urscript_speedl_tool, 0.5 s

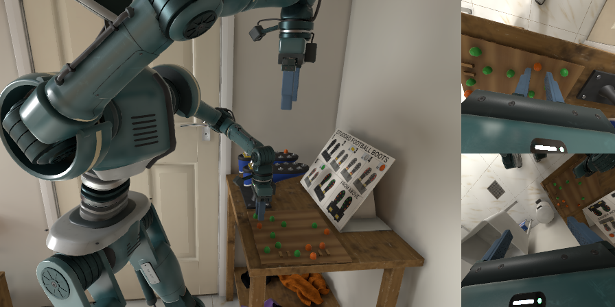R 128 96 656, 0 100 0, 28 0 96, 110. L 111 523 920, 0 100 0, -11 0 99, 28. Base. Camera 583, 1 32 95, 100 -2 0

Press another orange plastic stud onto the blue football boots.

speedl(in_tool([0.000, 0.000, 0.000, 0.00, 0.00, 0.00]), a=5) # right
rq_move(0) # right
speedl(in_tool([0.000, 0.000, 0.062, 0.00, 0.00, 0.00]), a=5) # left
rq_move(190) # left
set_base([0.000, 0.000, 0.000])
